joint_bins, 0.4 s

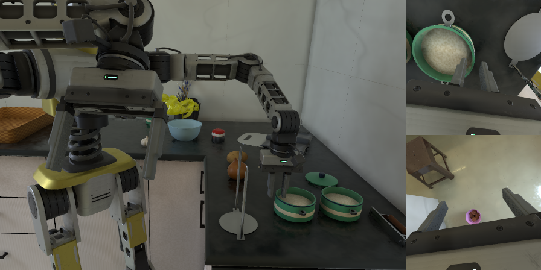R joints 111 30 -97 92 75 -105 108, 530 -207 327, 36 -45 -82, -79 -62 0, 110. L joints 94 58 -116 91 92 -67 -12, 456 338 66, 0 -1 -100, -69 -72 1, 26. Torso joints 481. Base. Camera 857 -356 478, -68 67 -31, 69 72 3

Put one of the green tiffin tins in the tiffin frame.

128 128 128 128 128 128 128 255 126 124 120 124 129 137 127 61 129 128 128 128
